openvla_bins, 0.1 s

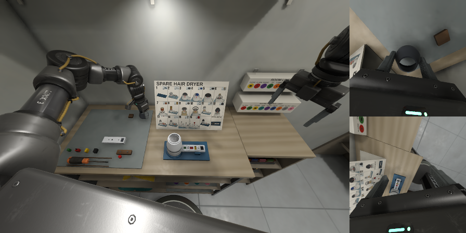R 396 -19 410, 0 65 76, 52 65 -56, 110. L -208 -17 791, 0 65 76, -68 -56 48, 63. Base. Camera 640, 0 -65 -76

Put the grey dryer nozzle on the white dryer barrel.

128 128 128 128 128 128 255 132 131 109 128 128 128 135 128 128 128
